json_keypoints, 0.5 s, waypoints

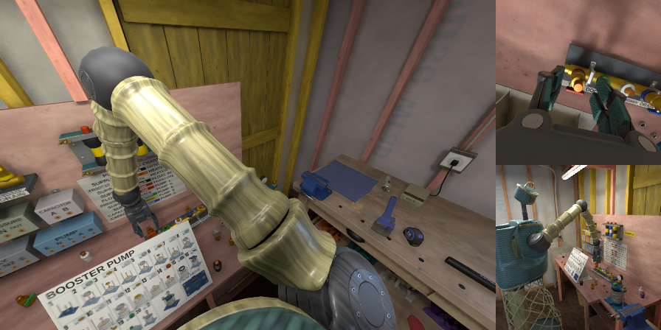R 769 -111 128, 0 -1 -100, -13 -99 1, 56. Base. Head -49 35. Camera 108 -67 821, 53 -62 -58, -76 -65 0
{"arm": {"points": [769.5, -110.3, 248.4, 774.2, -73.3, 128.1, 764.3, -149.1, 128.7]}, "base": [0.0, 0.0, 0.000], "head": [-0.859, 0.618]}

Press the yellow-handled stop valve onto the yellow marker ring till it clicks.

{"arm": {"points": [758.7, -159.1, 288.4, 763.5, -121.9, 168.1, 753.5, -198.2, 168.7]}, "head": [-0.858, 0.619]}
